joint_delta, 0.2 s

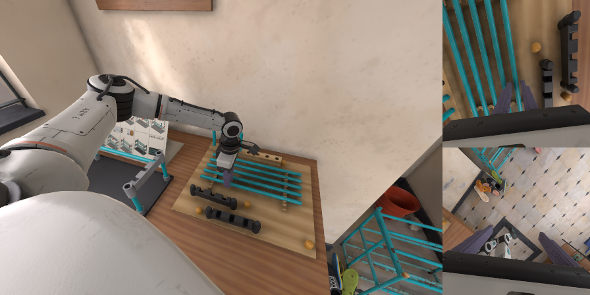R joints 30 107 -17 123 -70 93 -118, 300 -420 266, 0 0 -100, -57 -82 0, 128. L joints 90 52 -112 90 90 -68 -30, 487 313 38, 0 0 -100, -93 -36 0, 25. Torso joints 395. Base. Head 40 40. Camera 135 55 573, 59 49 -64, 64 -77 0

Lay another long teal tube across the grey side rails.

L487496499493494511500500 E499500
